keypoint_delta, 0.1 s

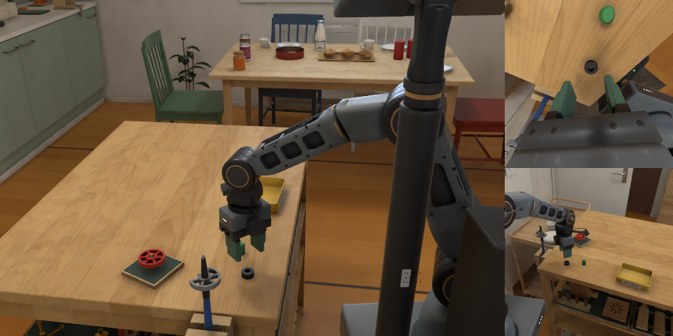R -28 641 914, -1 100 0, 82 1 57, 48. Base. Camera 1579, -1 44 90, 100 2 0

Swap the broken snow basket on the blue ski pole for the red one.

R494449487480499477519500523 B500500500
